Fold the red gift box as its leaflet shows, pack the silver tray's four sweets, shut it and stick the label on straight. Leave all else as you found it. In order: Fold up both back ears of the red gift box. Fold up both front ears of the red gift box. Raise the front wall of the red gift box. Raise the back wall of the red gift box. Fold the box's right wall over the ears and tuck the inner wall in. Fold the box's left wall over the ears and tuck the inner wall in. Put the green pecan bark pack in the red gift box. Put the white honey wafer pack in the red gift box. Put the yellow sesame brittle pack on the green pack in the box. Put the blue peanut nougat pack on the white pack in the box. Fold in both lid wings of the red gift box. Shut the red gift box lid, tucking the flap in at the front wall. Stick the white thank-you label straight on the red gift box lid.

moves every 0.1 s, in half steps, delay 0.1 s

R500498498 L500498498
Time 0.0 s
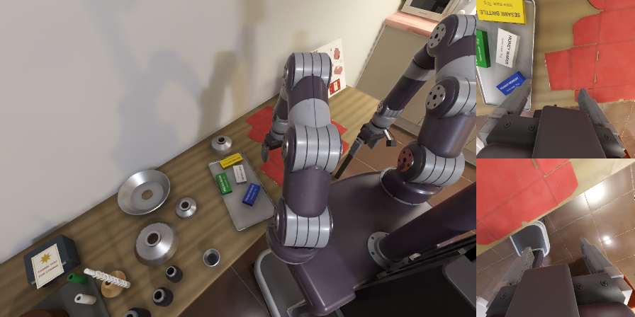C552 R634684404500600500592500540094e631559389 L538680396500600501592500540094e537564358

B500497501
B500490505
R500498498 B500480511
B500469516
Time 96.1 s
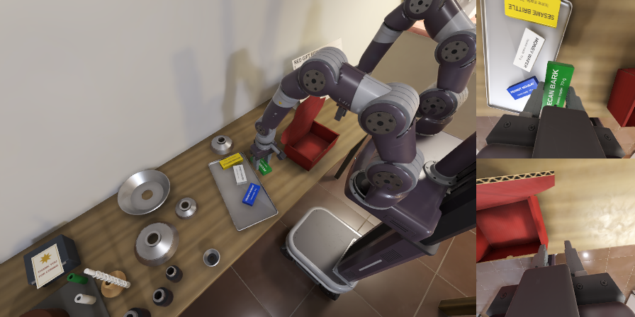C552 R622676451500600500570500571035e634553435 L531687392499600500583501556044e556566372

L637484540500482498500
L631486548500484498500
L625488560500486498500
L615492578500490498500
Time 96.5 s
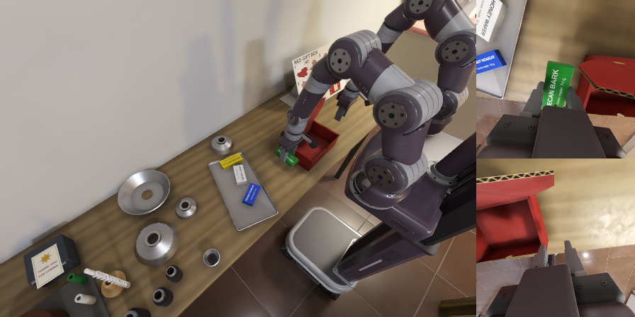C552 R622676451500600500570500571035e634553435 L558684401499600500576501565044e573562379

L605496595502492498500
L601500603502494498500
L599502605502496498500
L593518601502496498500
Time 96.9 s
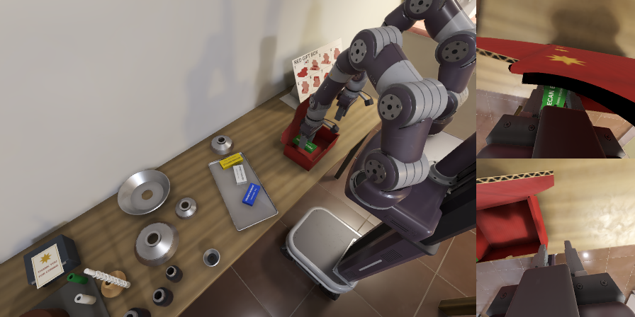C552 R622677451500600500570500571035e634553435 L579683421499600499572501569044e588566389

L583540589502496498500
L555574557
L526596526
L508588506
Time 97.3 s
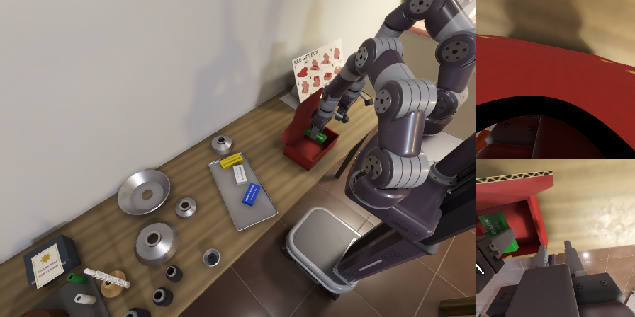C552 R622677451500600500570500571035e634553435 L594694436499600499570501571044e595581400

L502564500
L500540498
L500522498
L500508498
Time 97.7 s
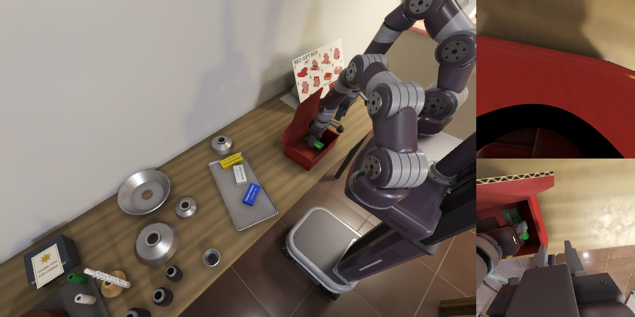C552 R622677451500600500570500571035e634552435 L594707437500600500570500571044e595589402

L500502498
hold
hold
L500500498500500500513
hold
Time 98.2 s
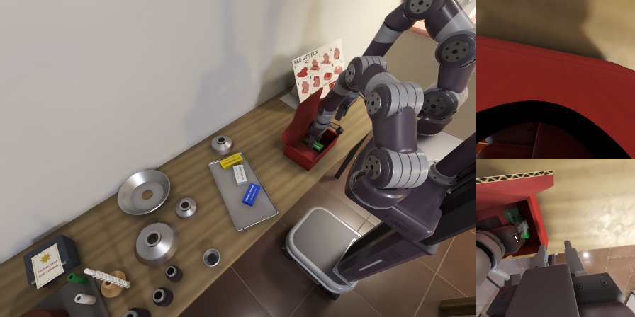C552 R622677451500600500570500571035e634553435 L594707437500600500571500571044e595589403

hold
hold
L500474496
L500432496
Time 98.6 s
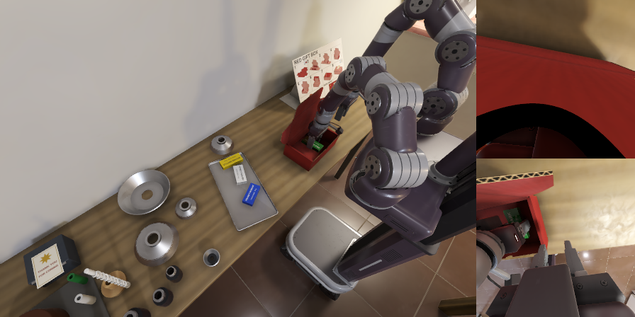C552 R622677451500600500570500571035e634553435 L594707437500600500571500571057e595588402

L494398488
L482384470
L461402441
L439444409498504500500
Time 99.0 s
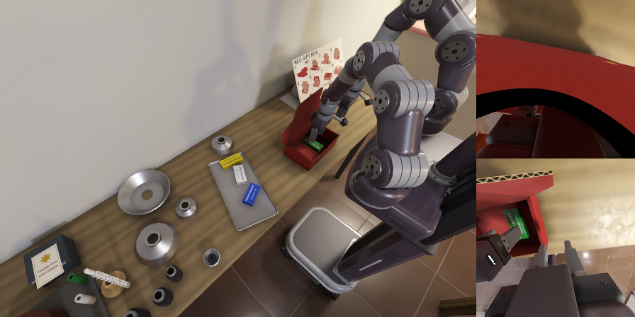C552 R622677451500600499570500571035e634553435 L591687433500600501571499571057e593569393

L424480387498506500500
L418496379498506500500
L414500383498508500500
L409504391498510500500
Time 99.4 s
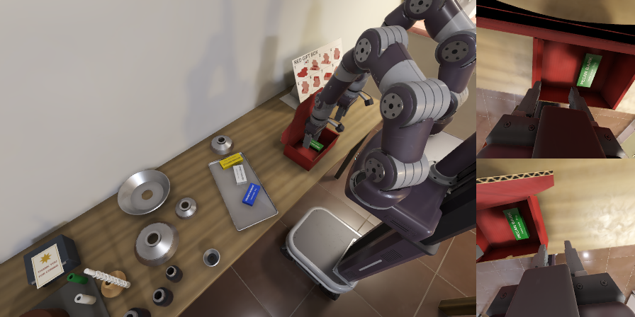C552 R622677451500600499571500571035e634553435 L576683411500600501573499568057e581562382

L395510409498516500500
L379518438498524500500
L365524462500530502500
L360528476500530502500
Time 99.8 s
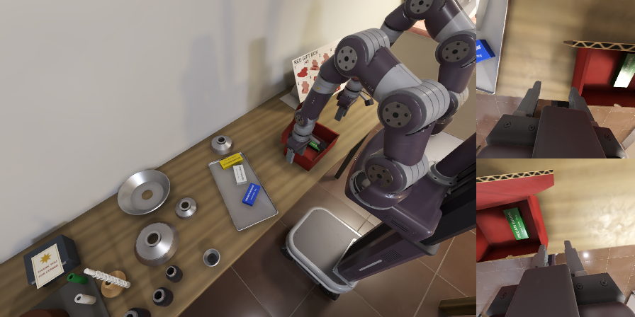C552 R622676451500600500570500571035e634553435 L553686396501600501582498557057e564564375

L360528480498532502500
L364528480500532504500
L368526480500530504500
L380524482500528502500
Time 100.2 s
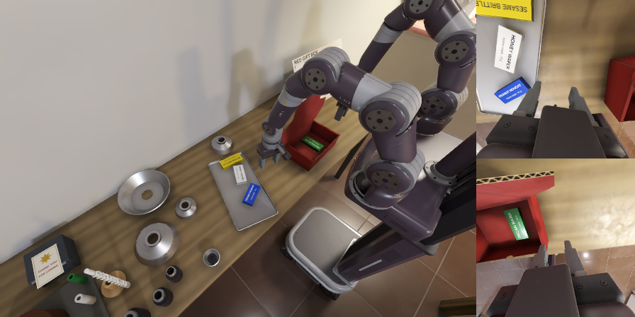C552 R622677451500600500570500571035e634552435 L524692392501600501593499538057e547574370

L398520487500524502500
L418516489500518504500
L446508493500512504500
L476502494
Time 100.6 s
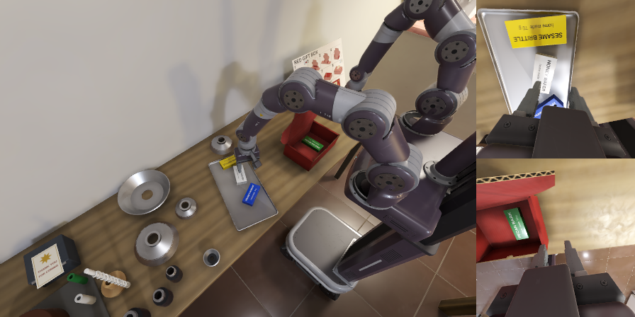C552 R622676451500600500570500571035e634552435 L505696389501600500597499523057e538582368

L494500498
hold
hold
L490522502
